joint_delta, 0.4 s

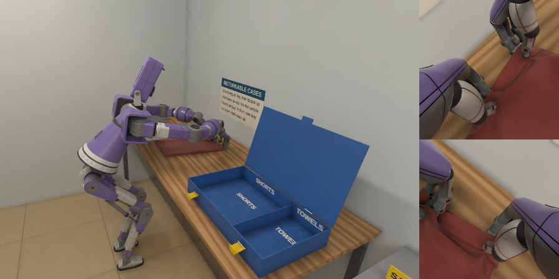R joints 114 16 -83 55 71 -55 27, 711 -38 23, -9 9 -99, 96 28 -6, 0, tips 16 47 121, 20 59 126, 3 55 124, -13 53 121. L joints 110 29 -82 79 54 -57 44, 676 74 20, 2 -5 -100, -97 22 -3, 1, tips 18 -47 120, 21 -62 125, 4 -64 125, -13 -58 122. Torso joints 320. Base. Camera -193 -1614 789, 42 83 -37, 90 -43 6

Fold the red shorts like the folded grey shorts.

R530542478596464506576500t503520489i500481492m501495498r500499500 L514516505549481474529499t501484492i499519493m500509497r500500500 B500500500
